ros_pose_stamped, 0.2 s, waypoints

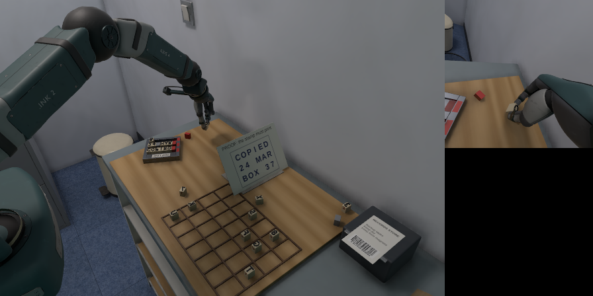R 670 357 84, -8 -10 -99, 83 55 -12, 7, tips 15 30 125, 15 62 126, 6 43 72. Base. Camera 207 -482 655, 43 69 -58, 82 -57 -6
pose: {position: {x: 0.6698, y: 0.3574, z: 0.0836}, orientation: {x: -0.472, y: -0.879, z: 0.065, w: 0.010}}
gripper: {position: 0.0075}
thumb: {thumb_x: 0.0152, thumb_y: 0.0304, thumb_z: 0.1248}
index: {index_x: 0.0152, index_y: 0.0625, index_z: 0.1257}
middle: {middle_x: 0.0065, middle_y: 0.0434, middle_z: 0.0723}
base: {forward: 0.0000, left: 0.0000, turn_left: 0.000}

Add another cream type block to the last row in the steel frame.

pose: {position: {x: 0.5709, y: 0.4172, z: 0.0819}, orientation: {x: -0.374, y: -0.922, z: 0.096, w: 0.003}}
gripper: {position: 0.0000}
thumb: {thumb_x: 0.0153, thumb_y: 0.0326, thumb_z: 0.1249}
index: {index_x: 0.0154, index_y: 0.0597, index_z: 0.1250}
middle: {middle_x: 0.0064, middle_y: 0.0433, middle_z: 0.0720}
base: {forward: 0.0001, left: 0.0000, turn_left: 0.000}
